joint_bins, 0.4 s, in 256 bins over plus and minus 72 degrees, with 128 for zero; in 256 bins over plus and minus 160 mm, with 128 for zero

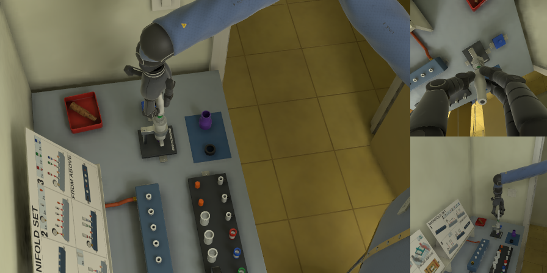R joints 115 18 -123 86 -71 26 -120, 856 -96 1025, -3 -5 -100, 9 -99 5, 9, tips 0 -18 176, 15 10 177, -15 17 178. Torso joints 689. Base. Camera 364 720 2558, 19 -45 -87, -88 -47 5

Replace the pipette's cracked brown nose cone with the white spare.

124 128 128 128 131 124 129 0 128 128 128 128 128 128 128 128 128 128 128 128 128
